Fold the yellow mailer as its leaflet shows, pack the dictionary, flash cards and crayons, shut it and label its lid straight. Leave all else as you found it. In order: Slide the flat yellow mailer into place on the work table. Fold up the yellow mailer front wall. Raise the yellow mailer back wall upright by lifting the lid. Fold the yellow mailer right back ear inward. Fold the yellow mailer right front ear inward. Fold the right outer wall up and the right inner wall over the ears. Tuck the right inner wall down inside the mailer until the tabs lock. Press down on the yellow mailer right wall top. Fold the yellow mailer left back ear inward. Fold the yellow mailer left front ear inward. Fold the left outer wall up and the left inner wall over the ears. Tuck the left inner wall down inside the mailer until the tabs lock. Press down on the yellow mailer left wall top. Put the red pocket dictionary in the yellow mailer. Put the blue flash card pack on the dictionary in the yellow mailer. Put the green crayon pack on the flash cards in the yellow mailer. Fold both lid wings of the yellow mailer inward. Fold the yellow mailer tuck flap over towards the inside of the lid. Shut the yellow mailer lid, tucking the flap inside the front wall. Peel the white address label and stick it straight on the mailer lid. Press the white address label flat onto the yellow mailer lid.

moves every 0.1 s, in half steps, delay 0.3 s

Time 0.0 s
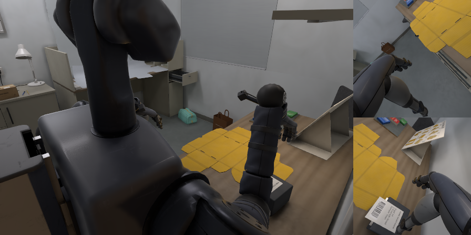C525 R578600408500600500577500563096t515488623i521606624m504606625r487607622l472604602e543616349 L464626478500600500423500437096t515512623i521394624m504394625r487393622l472396602e378599426

hold
R500496500 L500496500
R500484500e500484500 L500484500e500484500
R500468500e500468500 L500468500e500466500
R500454498e500456502 L500454498e500456500
R500448498e503452504 L500448498e500456502
R500448500e503452504 L500450500e500456502
R500456500e500458500 L500456500e500458500
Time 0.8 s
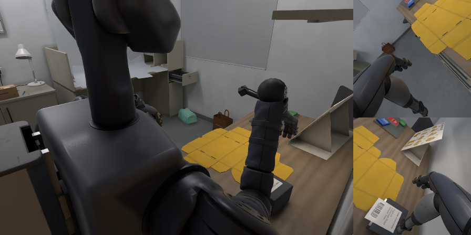C525 R578594408500600500577500563096t515488623i521606624m504606625r487607622l472604602e543610349 L464619478500600500423500437096t515512623i521394624m504394625r487393622l472396602e378593426

R502460500e500460498 L500458500e500460500
R502460498e500460498 L500458500e500460500
R500458498e500458500 L500458500e500458500
R500460500e500460498 L500460500e500458500
R500466500e497464496 L500466500e500460498
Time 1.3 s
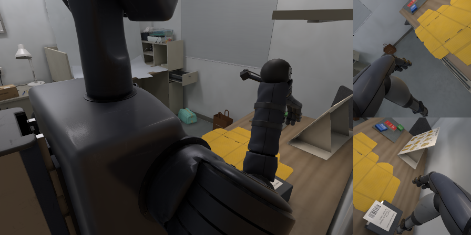C525 R578580408500600500577500563096t515488623i521606624m504606625r487607622l472604602e543598350 L464606478500600500423500437096t515512623i521394624m504394625r487393622l472396602e379581426

R500478500e495474495 L500478500e499468496
hold
hold
hold
hold
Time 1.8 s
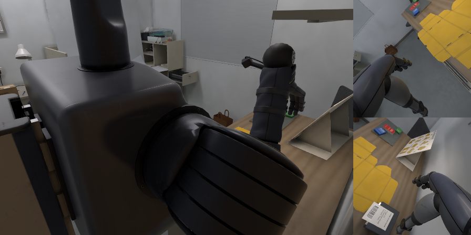C525 R578574408500600500577500563096t515488623i521606624m504606625r487607622l472604602e543590349 L464600479500600500423500437096t515512623i521394624m504394625r487393622l472396602e378573425

hold
B500500501
B500500504
B501500510
R500500500 B501500516
L500500500 B501500522
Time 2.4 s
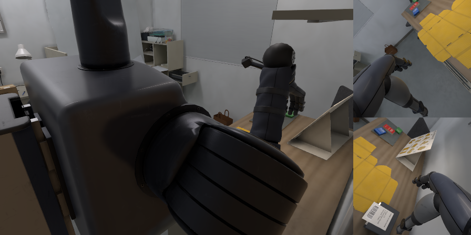C525 R578574408500600500577500563096t515488623i521606624m504606625r487607622l472604602e543590349 L464600479500600500423500437096t515512623i521394624m504394625r487393622l472396602e378573425

R498500500 L498500500 B502500527
B502500533
B502500538
B503500543
R498498500 L498500498 B503500547
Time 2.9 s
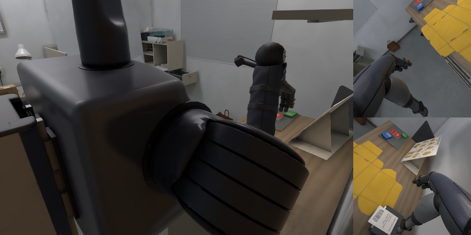C525 R571574419500600500571500570096t515488623i521606624m504606625r487607622l472604602e541590357 L451600479500600500429500430096t515512623i521394624m504394625r487393622l472396602e370573418

B503500552
B503500557
R498500500 B504500562
B504500565
B505500569
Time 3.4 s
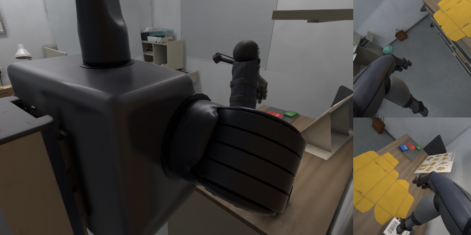C525 R555574437500600500559500580096t515488623i521606624m504606625r487607622l472604602e535590372 L427600476500600500441500419096t515512623i521394624m504394625r487393622l472396602e356573401

B505500572
L498498498 B505500576
B505500578
B505500581
B505500583
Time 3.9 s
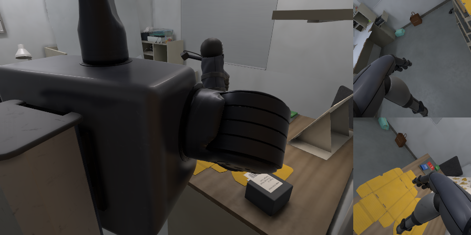C525 R521575461500600500534500594096t515488623i521606624m504606625r487607622l472604602e521590392 L388600463500600500466500406096t515512623i521394624m504394625r487393622l472396602e341573373

B505500585
B505501586
B506501587
B506501587
B506501587
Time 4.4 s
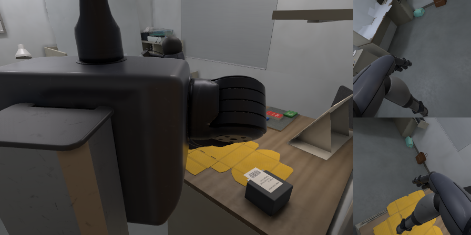C525 R479574475500600500504500600096t515488623i521606624m504606625r487607622l472604602e500590409 L351600436500600500496500400096t515512623i521394624m504394625r487393622l472396602e334573336

B505501588
R500498498 B505501587
R500498498 B505501586
B505501584
B505501582
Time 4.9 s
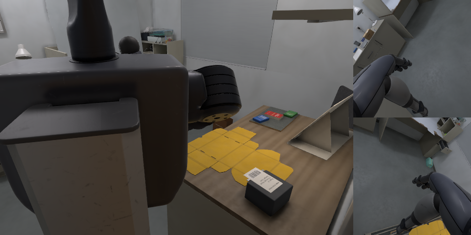C525 R436575476500600500475500597096t515488623i521606624m504606625r487607622l472604602e473590419 L325600401500600500525500403096t515512623i521394624m504394625r487393622l472396602e339573297

B505501579
B505501577
B505500574
B505500571
B504500568
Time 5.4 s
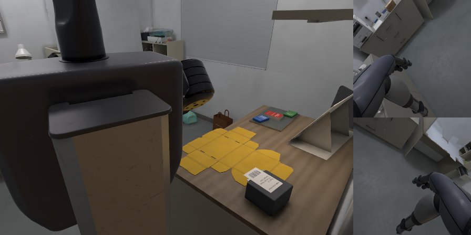C525 R389574461500600500444500583096t515488623i521606624m504606625r487607622l472604602e445590421 L309600354500600500556500417096t515512623i521394624m504394625r487393622l472396602e355573264

R502500502 B504500565
L502500502 B503500560
B503500556
B503500551
B503500546
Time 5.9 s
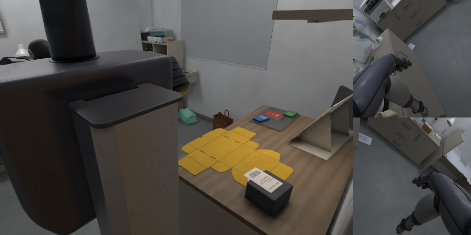C525 R362574443500600500427500568096t515488623i521606624m504606625r487607622l472604602e424590416 L308600321500600500573500432096t515512623i521394624m504394625r487393622l472396602e375573241

B503500541
R502500502 L500498502 B502500536
B502500531
R502500502 L500500502 B501500526
B501500520
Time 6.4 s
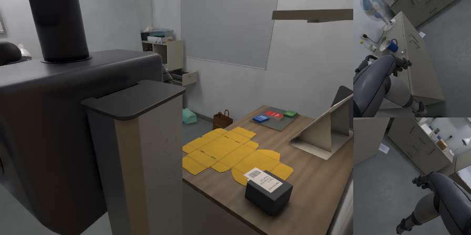C525 R343574425500600500416500554096t515488623i521606624m504606625r487607622l472604602e410590409 L312600295500600500584500446096t515512623i521394624m504394625r487393622l472396602e391573229

R500500502 B501500514
R501500504 L500498502 B501500508
R501500504
hold
hold
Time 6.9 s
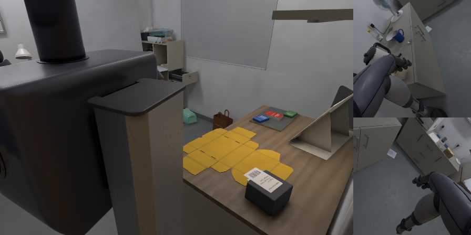C525 R337574416500600500412500547096t515488623i521606624m504606625r487607622l472604602e405590406 L316600284500600500588500453096t515512623i521394624m504394625r487393622l472396602e398573225

L500500500
hold
hold
hold
B501500499
B504500495
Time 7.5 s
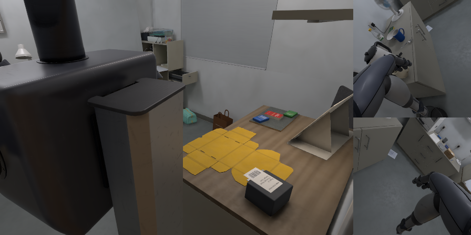C525 R337574416500600500412500547096t515488623i521606624m504606625r487607622l472604602e405590406 L316600284500600500588500453096t515512623i521394624m504394625r487393622l472396602e397573225

B508500491
B513500486
B517500481
B520500476
R501502504 L499500504 B524499472
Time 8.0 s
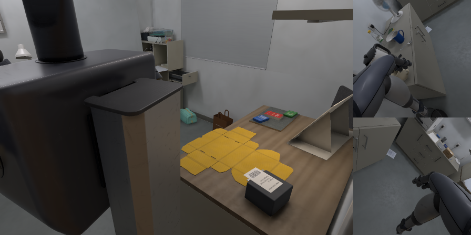C525 R336574421500600500413500550096t515488623i521606624m504606625r487607622l472604602e404590409 L311600290500600500587500450096t515512623i521394624m504394625r487393622l472396602e392573228

B528499468
B532499465
B535499462
B538498457
B542498453
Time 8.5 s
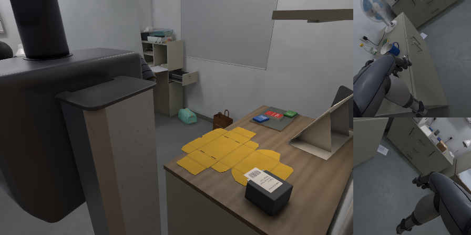C525 R334574440500600500419500558096t515488623i521606624m504606625r487607622l472604602e400590422 L296600312500600500581500442096t515512623i521394624m504394625r487393622l472396602e369573243

R501500504 B546498450
B549498447
L499500504 B551497442
B554497439
B557496437
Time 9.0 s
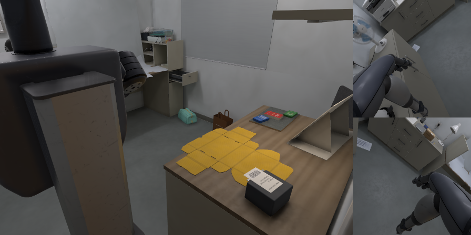C525 R335574478500600500432500573096t515488623i521606624m504606625r487607622l472604602e396590444 L272600360500600500568500427096t515512623i521394624m504394625r487393622l472396602e333573273

B560496434
R503500504 B562496431
B565496430
B567495427
B569495424
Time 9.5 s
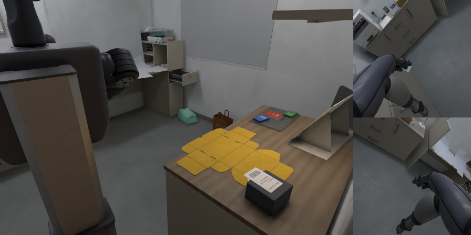C525 R345574518500600500450500587096t515488623i521606624m504606625r487607622l472604602e398590473 L257600417500600500550500413096t515512623i521394624m504394625r487393622l472396602e295573324

B570495422
B571494421
L504498501 B573494419
L504498501 B574494419
B575494419
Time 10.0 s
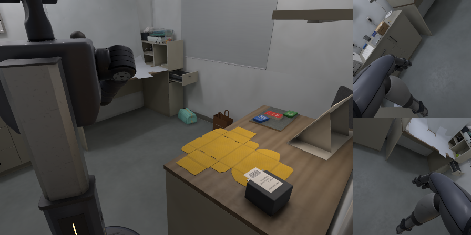C525 R375574570500600500480500598096t515488623i521606624m504606625r487607622l472604602e409590507 L259600502500600500520500402096t515512623i521394624m504394625r487393622l472396602e268573394

B576493416
B577493416
R506500499 B577493417
B576494418
R504500497 B576493417
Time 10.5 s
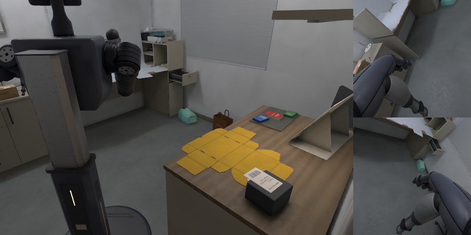C525 R419574610500600500512500599096t515488623i521606624m504606625r487607622l472604602e432590539 L288600582500600500488500401096t515512623i521394624m504394625r487393622l472396602e262573476

B576493416
B576493417
B575494419
B574494420
B573494422
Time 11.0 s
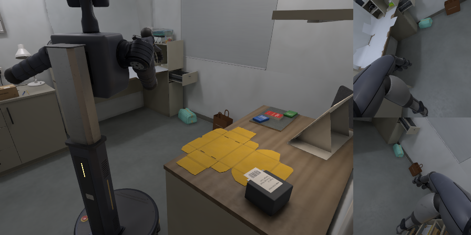C525 R468574632500600500540500592096t515488623i521606624m504606625r487607622l472604602e464590563 L335600643500600500460500408096t515512623i521394624m504394625r487393622l472396602e282572556

B572494423
B570494425
B568495428
B566495431
B564495433
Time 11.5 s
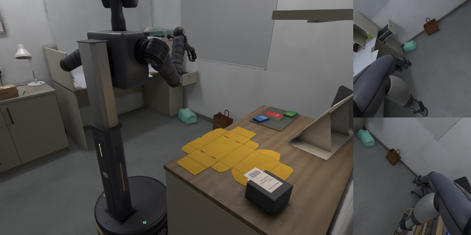C525 R525574639500600500566500575096t515488623i521606624m504606625r487607622l472604602e500590574 L401600690500600500434500425096t515512623i521394624m504394625r487393622l472396602e325572624

B562496435
B560496439
B557496441
B554497443
R498498498 L497498496 B551497448
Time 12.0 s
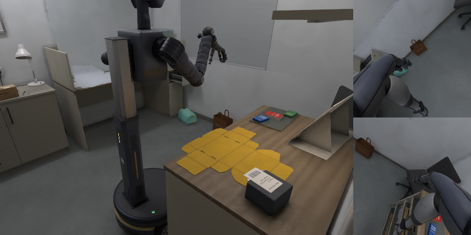C525 R575574630500600500584500555096t515488623i521606624m504606625r487607622l472604602e533590575 L469600713500600500416500445096t515512623i521394624m504394625r487393622l472396602e378572669

B549498451
R498498498 B546498454
B542498458
B538499460
L498498498 B535499466
